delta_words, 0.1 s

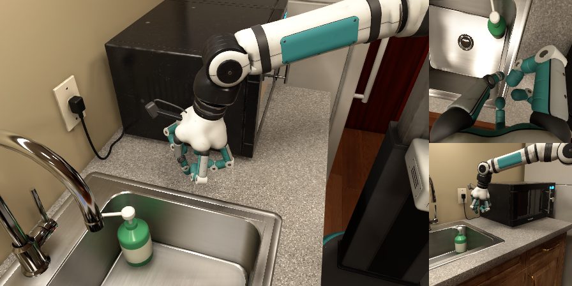R -55 476 493, -29 96 -1, 82 25 51, 20, tips 0 0 146, 26 -9 108, 16 22 109, -16 22 108, -26 -9 108. Camera 781, 0 64 77, 100 0 0

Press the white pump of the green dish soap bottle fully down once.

R left 49 down 21 away 4 cw 1 tipleft 2 close 1t500501500i500500500m500499501r500500500l500500500
